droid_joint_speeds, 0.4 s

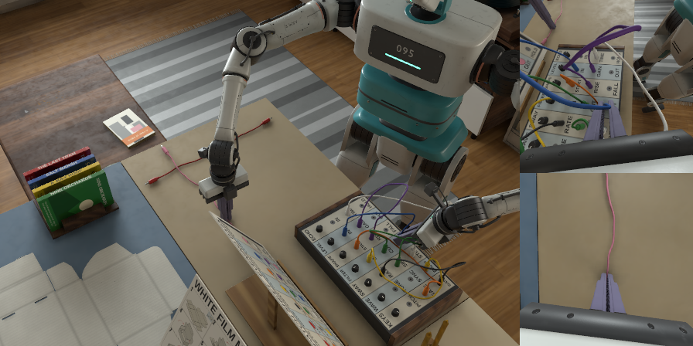R joints 88 24 -123 56 -71 61 -41, 583 -245 12, 0 0 -100, -94 35 0, 3. L joints 68 67 -87 110 103 -58 -61, 393 199 78, -2 -51 -86, -100 6 -1, 11. Torso joints 383. Base. Camera 1320 452 1325, -53 -41 -75, -62 79 0

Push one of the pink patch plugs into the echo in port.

[0.06, 0.03, 0.00, 0.06, 0.00, 0.03, 0.02, 1.00, 0.00, 0.01, 0.00, 0.01, 0.00, 0.00, 0.00, 1.00, 0.000, 0.000, 0.000, 0.000]
